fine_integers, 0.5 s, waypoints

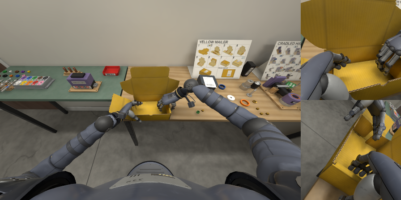R 484 -105 894, 0 0 -100, -5 100 0, 57, tips 15 11 125, 21 83 125, 3 83 125, -13 84 122, -27 86 110. L 443 62 927, 14 -70 -70, -99 -3 -16, 96, tips 15 12 123, 21 -106 124, 4 -106 126, -12 -106 122, -28 -104 102. Base. Head 0 52. Camera 125 0 1454, 61 0 -79, 0 -100 0
48394,-10530,89385,721,-31398,-67,5721,1482,1087,12456,2120,8294,12546,349,8323,12522,-1298,8385,12185,-2743,8643,10971,44287,6194,92720,17824,-18433,9060,9600,1472,1227,12297,2124,-10599,12376,372,-10625,12563,-1210,-10612,12162,-2817,-10445,10212,0,0,0,15,9085

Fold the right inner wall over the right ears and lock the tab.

48337,-10118,86772,733,-31393,189,6457,1490,696,12446,2118,8617,12539,353,8694,12516,-1295,8750,12175,-2723,8892,10945,44350,6222,92617,17830,-18375,9028,9600,1473,1475,12147,2124,-10899,12276,372,-10925,12363,-1335,-11019,11967,-2964,-10683,10127,-4,0,4,21,9081
